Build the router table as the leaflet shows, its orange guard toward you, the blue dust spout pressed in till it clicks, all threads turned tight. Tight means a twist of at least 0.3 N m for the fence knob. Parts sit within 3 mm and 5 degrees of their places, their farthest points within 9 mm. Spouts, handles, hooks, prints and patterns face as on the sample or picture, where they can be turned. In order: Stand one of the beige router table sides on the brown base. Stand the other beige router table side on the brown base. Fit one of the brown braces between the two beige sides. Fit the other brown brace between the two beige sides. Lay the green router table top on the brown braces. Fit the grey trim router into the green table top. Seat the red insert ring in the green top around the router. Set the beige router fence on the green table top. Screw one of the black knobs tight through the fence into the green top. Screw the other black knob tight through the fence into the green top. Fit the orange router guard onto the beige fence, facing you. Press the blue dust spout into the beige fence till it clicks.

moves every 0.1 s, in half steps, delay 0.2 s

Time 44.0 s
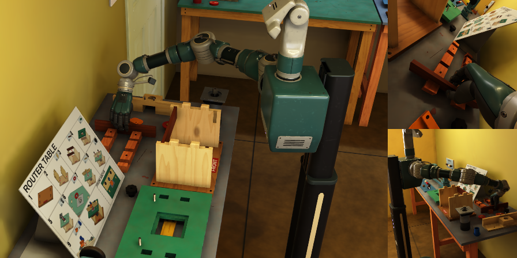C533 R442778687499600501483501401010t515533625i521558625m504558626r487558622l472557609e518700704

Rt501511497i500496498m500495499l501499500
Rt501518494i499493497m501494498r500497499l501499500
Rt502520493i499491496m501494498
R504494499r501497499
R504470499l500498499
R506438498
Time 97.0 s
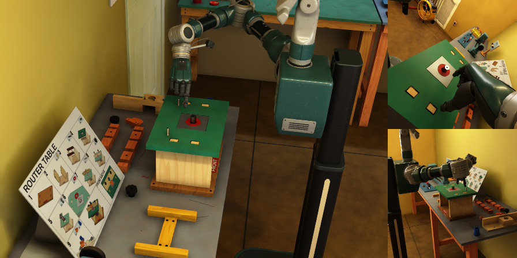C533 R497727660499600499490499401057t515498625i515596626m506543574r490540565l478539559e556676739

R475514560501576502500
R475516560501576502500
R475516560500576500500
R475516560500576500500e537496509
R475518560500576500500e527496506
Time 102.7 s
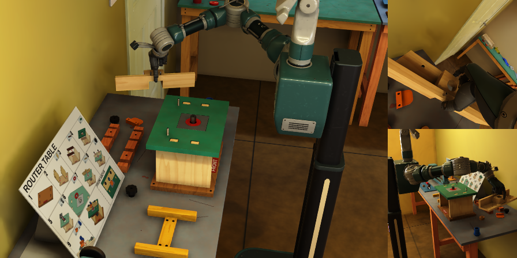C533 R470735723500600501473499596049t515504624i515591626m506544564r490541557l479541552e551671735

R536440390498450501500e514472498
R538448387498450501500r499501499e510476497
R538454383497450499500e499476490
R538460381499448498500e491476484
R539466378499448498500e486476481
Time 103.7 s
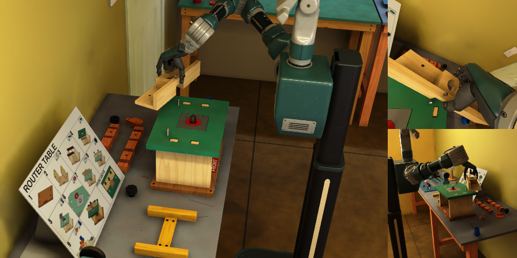C533 R488713662500600501406500535049t515504624i515591626m506545562r490542556l478542551e547658727

R533512399499476498500e452486448
R524520430e462494460
R515520460498496501500e476502476
R507512483e489504491
Re497502499
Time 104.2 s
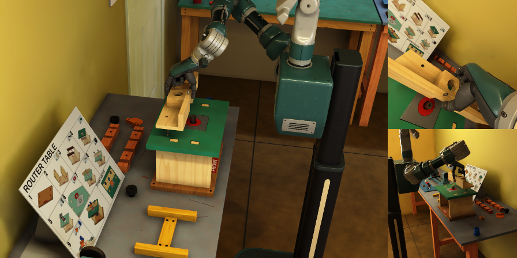C533 R495716641500600502401500517049t515504624i515591626m506545562r490542556l478542551e536655716

hold
hold
R503502495504500499500
R502508493508500499500
R502512493508500499500
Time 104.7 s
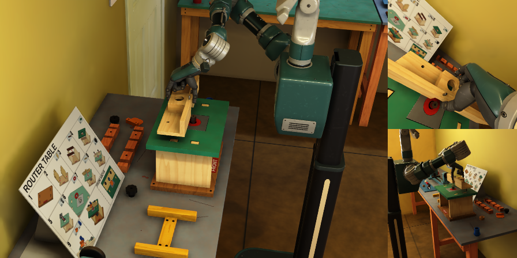C533 R495718640500600501401500517049t515504624i515591626m506545562r490542556l478542551e536655715

R503512495
R504512499
R504510499
hold
R501500497
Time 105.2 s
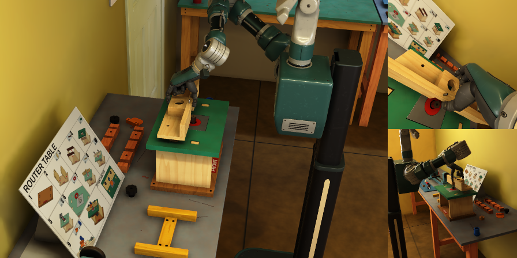C533 R495722639501600505401500517049t515504624i515591626m506545562r490542556l478542551e533656713

R501496497
hold
R501496497
R501504497
R503514497
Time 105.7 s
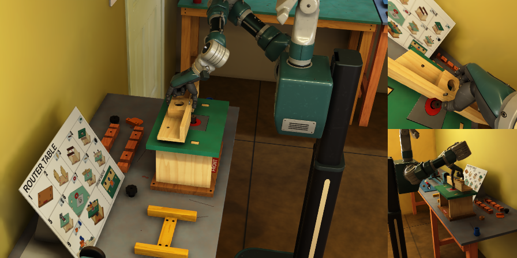C533 R495722639501600505401500517049t515504624i515591626m506545562r490542556l478542551e533656713

R503518497
R501516497
R501514497
R503512497
hold
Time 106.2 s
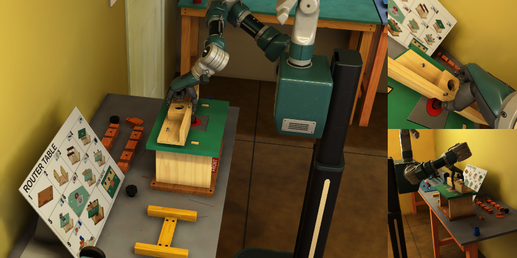C533 R495727640501600505401500517049t515504624i515591626m506545562r490542556l478542551e531659713

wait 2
R501502497t501515500i501484500r500501500
R501498497t500505500i500495500
Rt500499500i500501500r500499500
R501496497t500499500i500501500r500499500e505494503
R501482497t500498500i500502500e509488503
R501468497t500498500i500502500e514482504
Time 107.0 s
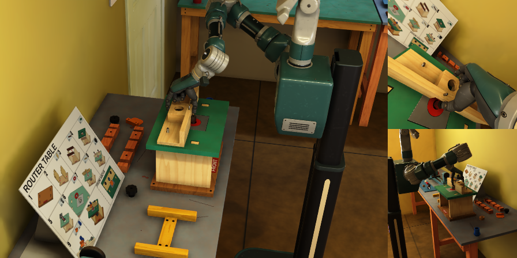C533 R495728639501600505401500517052t515502624i515592625m506545562r490542556l478542551e531658712

R501452497t500494500i500505500m500499502r500500501l500499501e517478507
R501446497i500504500m500499506r500498503l501498503e519476507
R501452497m500500507r500499506l501498505
R501464497m500500506r500499504
R501480497m500500506r500500503
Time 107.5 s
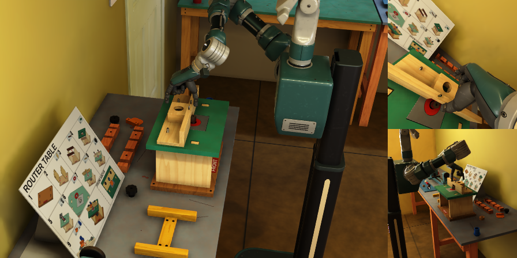C533 R495717639501600505401500517060t515496624i515598625m506544568r490540560l479539554e535653713

Rr500500502l500500502
Rr500500502
Rm500500501r500500502l500500502
Rr500500502
Rr500500502l501500502
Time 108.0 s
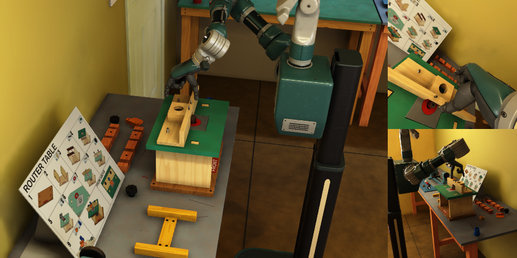C533 R495714639501600505401500517061t515495624i515598625m506544574r490540564l478539558e536652713

Rr500500502
Rm500500501
R501502497
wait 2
R503498497
R495492506t500507500i500494500
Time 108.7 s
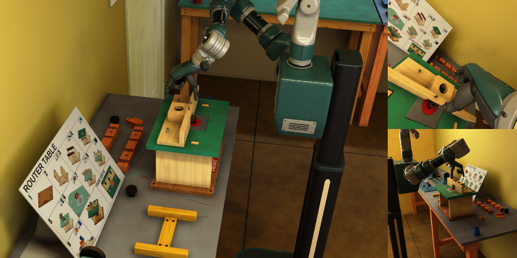C533 R495715639501600505401500517061t515495624i515598625m506544575r490540566l479539560e536652713

R481480519498498501500t500512500i500488500
R459486542492496502500t500512500i500488500
R435508567486494502500t500512500i500488500
R420534584480492502500t500507500i500493500e544570580
R415548588478490503500t500505500i500495500m500500499r500500499l500500499e546574573
R418556585478490505500t501500500m500499500r500500499l499500500e542574560
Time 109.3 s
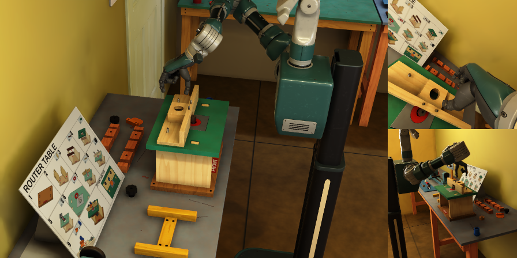C533 R485714650500600498401500514038t515511624i515582625m506544575r490540566l479539560e543661726

R419560582480492504500t500503500i500496500r500500501l500500501e533570546
R420564580482492504500t500503500r500500501l500500501e522560531
R420568580484494501500t500504500l501500500
R422570577488496502500t501506499i501493499m500500499r500500499l500500499
R421570575t500501500i500499500m500501500
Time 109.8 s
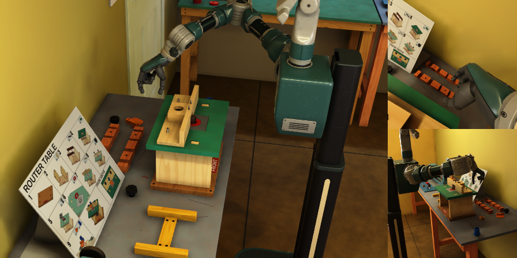C533 R464729672499598481400500505030t515515624i515577625m506543575r490540566l478539560e550677736

R424574572i500501500
R426576570t500499500
R428580569r500500501e461546477
R427582567i500501500e454546468
R432586564
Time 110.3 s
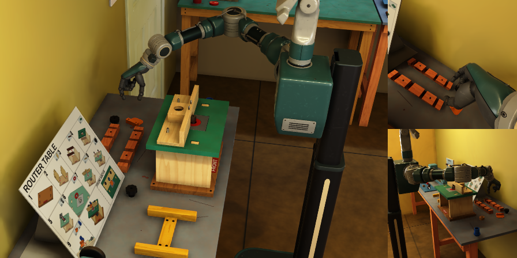C533 R444748692499597477400500504028t515517624i515576625m506544574r490540566l478539559e544689734

R438588557
R453580542
R468568525
R484544509
R496520501
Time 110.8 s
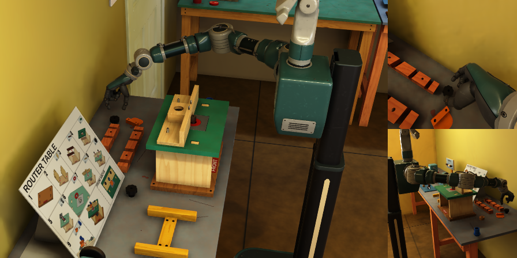C533 R429770707499597477400500504028t515517624i515576625m506544575r490540566l478539559e533703724

hold
hold
hold
hold
hold
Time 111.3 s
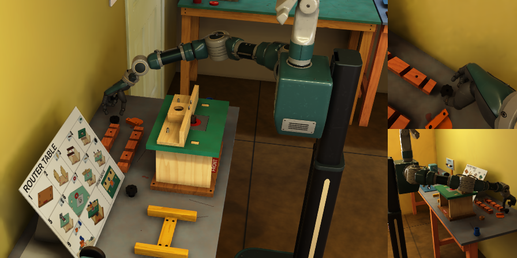C533 R428774708499597477400499504028t515517624i515576625m506544575r490540566l478539559e533706723

R503496495
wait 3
R503512497500494500500
R503528497500490500500
R503536497
R501530497
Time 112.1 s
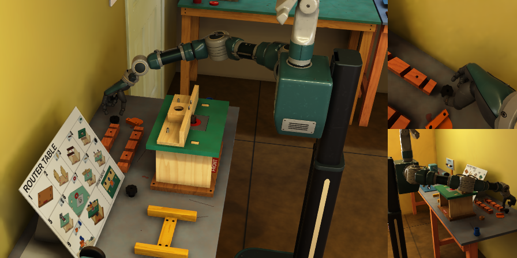C533 R428776708499597477400500502028t515517624i515576625m506544575r490540566l478539559e532708722

R503516497
R504506499500500500500
hold
hold
Rt500502500i500498500
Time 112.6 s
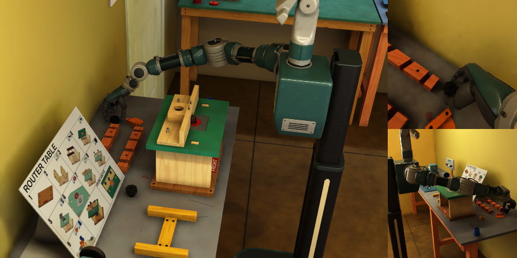C533 R428781708500597477400500500028t515517624i515576625m506544575r490540566l478539559e531711720

Rt500508500i500492500
R503496497t500511500i500488500
Rt499510500i500489500
Rt500502500i501497499m500500499r500500499
Rt501509498i502491497m500500497r500500497l501500498
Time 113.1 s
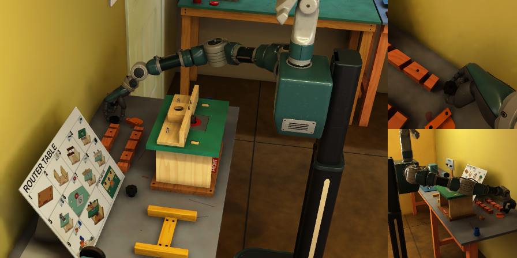C533 R428781708500597477400500500021t515522625i515572626m506544575r490540566l478539559e532711720

Rt502516496i502484495
Rt502517496m500500497r500500497l501501497
R503492497t502518496i502483496m500500497r500500497
R503468497m500500497r500500497l501501498
R503438497m500500497r500500497l500500498e502464514
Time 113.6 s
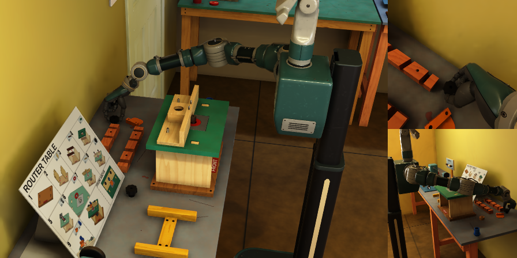C533 R428781708500597477400500500020t515522624i515571625m507544570r490540562l479540556e532711720

R504404492500498500500m500500497r500500497l500500498e506446519
R510386484500494500500e509442522
R524386463500480500500m500500497r500501497l500501498e518448524
R539400439500462500500e514462519
R545416425500446500500m500500497l500501498e504478507
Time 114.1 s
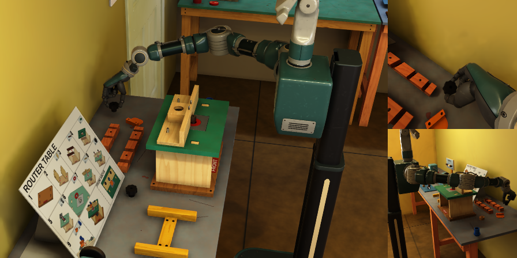C533 R430759705501597477400500494020t515522624i515571625m507544566r490540559l479540553e535698726

R545430425500436500500e494492495
R545438423500430500500m500501498r500501499l500501499e485494486
R545442423499428498500
R546444420499428498500
R547448418499430498500r499502499
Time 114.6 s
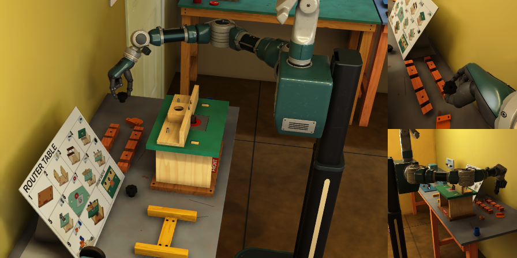C533 R441741687513597481418500443021t515522624i516571625m507545563r490542556l478542551e534693726

R549450417500430500500
R549450417498430501500
R551452417497430499500e461482449
R551456417499430498500e459478444
R552458414502430499500e460478439
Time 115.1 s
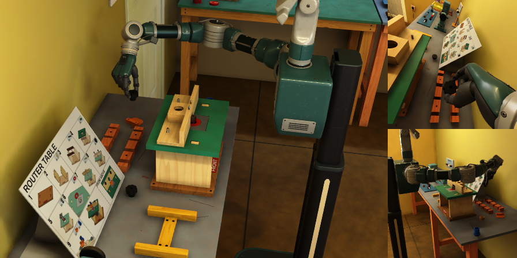C533 R453728667522597492466500406021t515522624i516571625m507545562r490543556l478542551e526690717

R552462414500430500500e460484435
R554462414499432498500e461484430
R555464415499432498500e464484427
R556468413502432499500e464484421
R556472413500430500500t503518496e470486419
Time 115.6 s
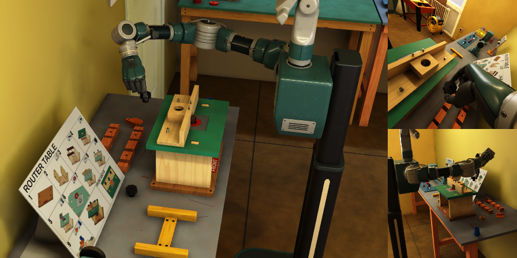C533 R466718646523597506526500403021t515522624i516571625m507545562r490543556l478542551e517685701

R558478410500432500500e471488415
R558488410500434500500e478488417
R560508410502442499500e484488423
R557530415502452499500e490496434
R540546441500470500500e493510458
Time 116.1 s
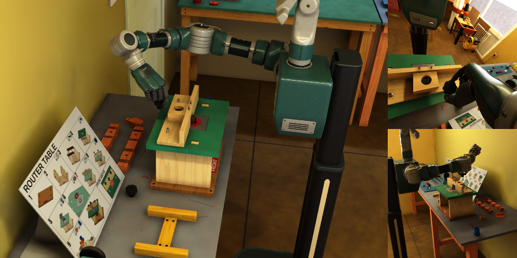C533 R480714624515597518575501434021t516522625i515571625m507545562r490543556l478542551e510681681

R520548471
R506532492499498498500
R502512499
hold
hold
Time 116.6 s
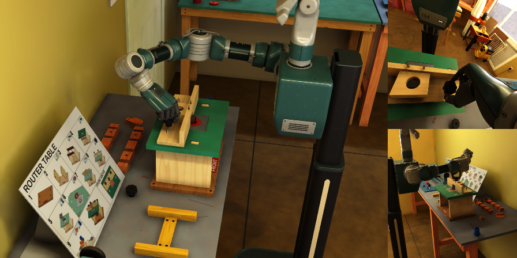C533 R485723616513597520584500445021t516522625i515571625m507545562r490543556l478542551e509684676

hold
hold
R500500500
hold
hold
R502500499
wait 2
R503504495
R500510494
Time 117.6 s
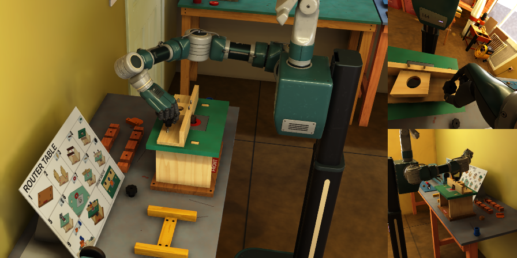C533 R484723616513597520584500445021t516522625i515571625m507545562r490543556l478542551e509684676

R500512494
R501510497
R504510499
R504512499
hold
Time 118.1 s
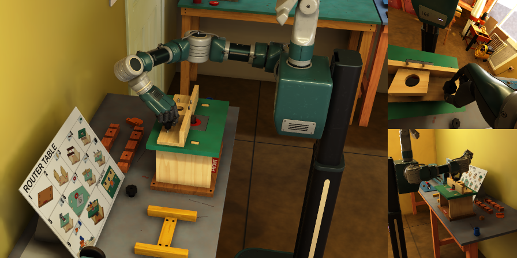C533 R484726616513597520584500445021t516522625i515571625m507545562r490543556l478542551e509686675

R501504497
hold
hold
R502502499
R502508499501508502500
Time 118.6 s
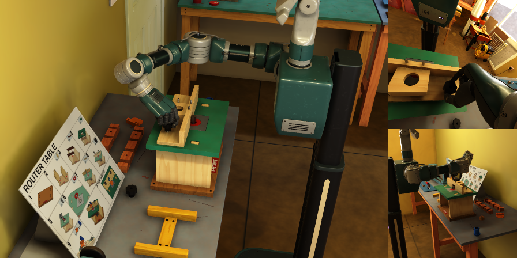C533 R484727616513597520584500445021t516522625i515571625m507545562r490543556l478542551e509687675

R500510500501542502500
R499506503500572500500e512504572
R499504503497560499500
hold
R501504497500506500500
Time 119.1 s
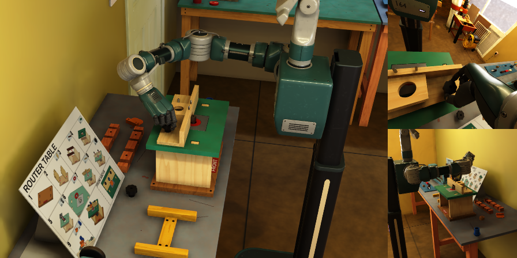C533 R484728616519597515560501420020t516523624i516571625m507545562r490543556l478542551e511687686

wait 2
R504502499t501513497i501487497
Rt500504499i500495499
R502500499t500499500i500501500
R502500499499500503500
R504500501491500511500t501498500i501502500
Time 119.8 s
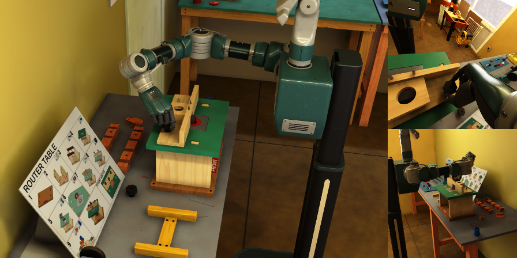C533 R484729616519597514558500418022t516522624i515572625m507545562r490543556l478542551e511687687

R508498504484500522500t500498500i500502500
R504494511481500527500t500496500i500503500
R499494515481500527500t500497500
R483496507489500518500
R470498499
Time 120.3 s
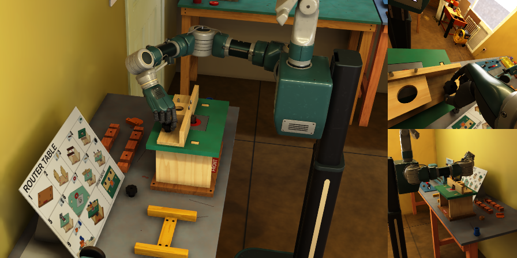C533 R484728617505600504558501418028t516519624i515578626m507545562r490543556l478542551e515688697

R460500500i500494500
R460502513i500491499
R472500530i501490499e500496500
R485500540500500500500i502490499e507494517
R504498545i502491500
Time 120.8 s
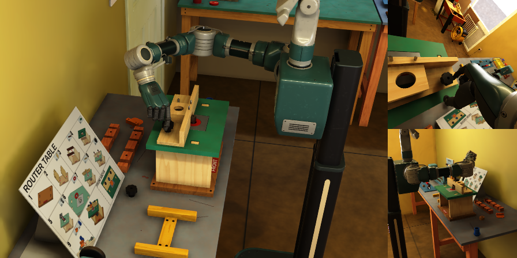C533 R476728619499600500557501418031t516517624i514581625m507545562r490543556l478542551e514689696

R522498541i502495500
R537500530i501500500
R545502515i500503500m500500501
R544502494i499504501m500499505r500499502l500500503
R541500477t499500500i499504501m500499506r500498506l501498505
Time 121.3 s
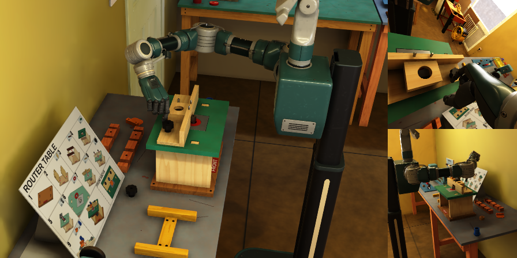C533 R479728629499600500557501418026t516517624i516572625m507545562r490543556l478542551e518689705

R528500462m500500506r500499504l501498506
R513500454m500500506r500499506l500499503e489498478
R494500456m500499505r500499505l500500502e483492466
R479500460i499502500r500499503
R466500471i498500499r500500502
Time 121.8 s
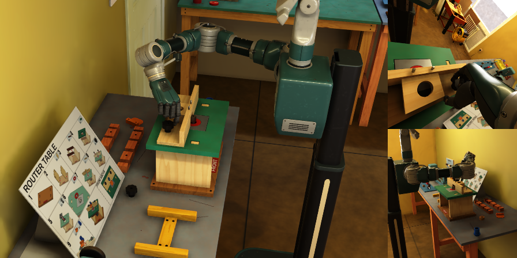C533 R486728621499600500558501419028t515517624i517577626m507544572r490541564l478540557e517688702

R460500485i498497499l501499501
R459500503i499495499
R463498516i500493499
R472498530i500492500
R485498540i501492500
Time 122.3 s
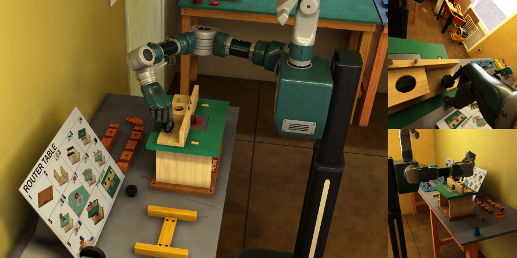C533 R477728618499600500558501418030t515517624i514581625m507543573r490541566l479539558e514689695

R502500546i502492500
R520500544e517500539
R536502533e519498540
R546500519i501501500e518496536
R545500496i500504500l500500501
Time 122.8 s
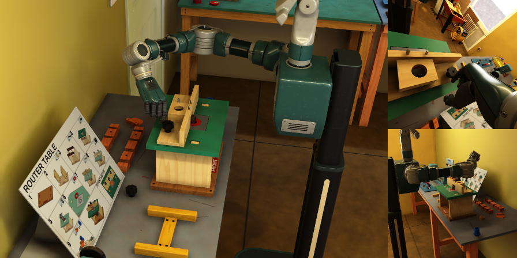C533 R477728628499600500557501418025t515517624i515571625m507543573r490541566l479539558e517689703

R541498477
R528502462i500504501m500500501
R513500454
R494500456
R479500460i499502500
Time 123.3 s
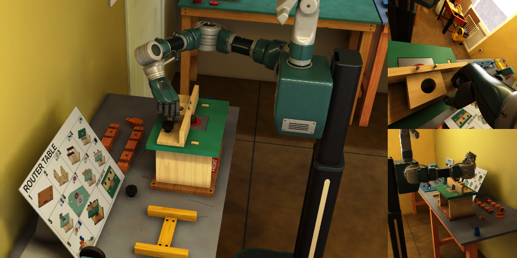C533 R486728624499600500558501418027t515517624i516575625m507543574r490541566l478539559e518689704

R466500471i498500500
R460500485i498497499
R459500503e491494478
R463500516i500494499
R472498530i501493499
